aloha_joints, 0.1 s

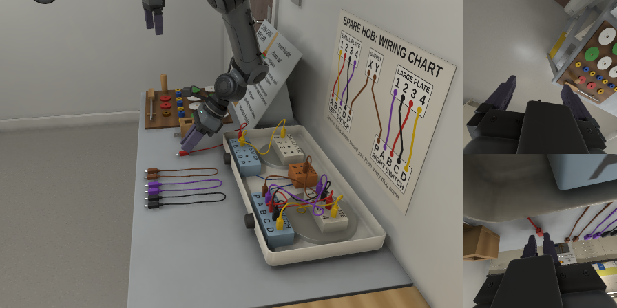R joints 22 59 -82 89 -64 -6 130, 85 -346 33, -58 19 -80, -31 -95 0, 17. L joints -38 7 -6 140 9 -101 0, 215 238 215, 0 0 -100, 0 -100 0, 94. Torso joints 785. Base. Camera -260 -1206 589, 42 73 -54, 87 -49 1
[-0.661, 0.126, -0.108, 2.439, 0.162, -1.771, 0.004, 1.00, 0.384, 1.030, -1.437, 1.558, -1.124, -0.101, 2.261, 0.18, 0.785, 0.000, 0.000, 0.000]

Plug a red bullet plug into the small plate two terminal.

[-0.660, 0.125, -0.107, 2.438, 0.163, -1.771, 0.002, 1.00, 0.492, 0.950, -1.493, 1.417, -1.286, 0.051, 2.226, 0.18, 0.786, 0.000, 0.000, 0.000]
